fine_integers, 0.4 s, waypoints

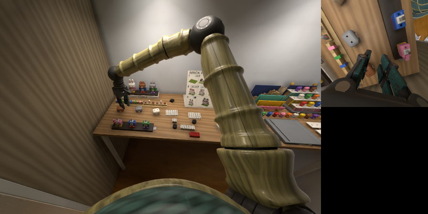R 771 59 884, 2 1 -100, -53 85 0, 28. Base. Head -16 41. Camera 131 -24 1376, 72 -21 -66, -28 -96 0
77094,5877,88380,-8583,29970,120,2812,0,0,0,-2855,7205

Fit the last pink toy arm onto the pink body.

83259,-1754,86011,1780,31287,-92,2812,0,1,-1,-2828,7209
